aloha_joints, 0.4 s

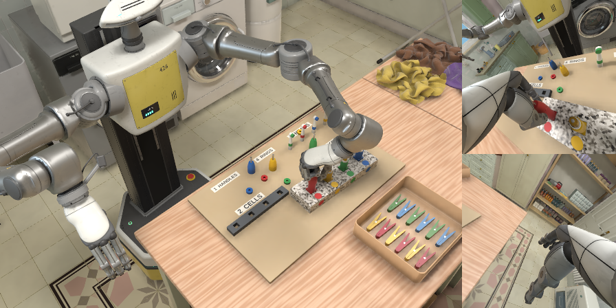R joints 46 96 -19 101 -95 81 -149, 553 -454 249, 0 0 -100, 99 -17 0, 104, tips 9 -10 133, 25 112 135, 7 113 135, -11 113 131. L joints 92 34 -74 50 133 -102 -101, 698 118 108, 1 -2 -100, 78 63 -1, 11, tips 15 -31 134, 17 -68 135, 7 -48 68, -11 -47 61. Torso joints 620. Base. Camera 1128 -572 1076, -51 45 -73, 70 71 -6
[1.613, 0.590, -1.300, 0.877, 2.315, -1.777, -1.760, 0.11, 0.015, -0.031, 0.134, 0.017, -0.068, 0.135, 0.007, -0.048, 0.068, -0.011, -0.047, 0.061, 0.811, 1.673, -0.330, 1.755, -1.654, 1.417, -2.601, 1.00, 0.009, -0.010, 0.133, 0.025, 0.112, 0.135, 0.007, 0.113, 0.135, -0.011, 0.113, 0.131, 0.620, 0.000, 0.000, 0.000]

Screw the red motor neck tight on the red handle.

[1.629, 0.516, -1.300, 0.776, 2.270, -1.898, -1.904, 0.00, 0.016, -0.045, 0.131, 0.019, -0.054, 0.131, 0.007, -0.048, 0.068, -0.011, -0.047, 0.061, 0.811, 1.673, -0.330, 1.755, -1.653, 1.417, -2.600, 1.00, 0.009, -0.010, 0.133, 0.025, 0.112, 0.135, 0.007, 0.113, 0.135, -0.011, 0.113, 0.131, 0.620, 0.000, 0.000, 0.000]
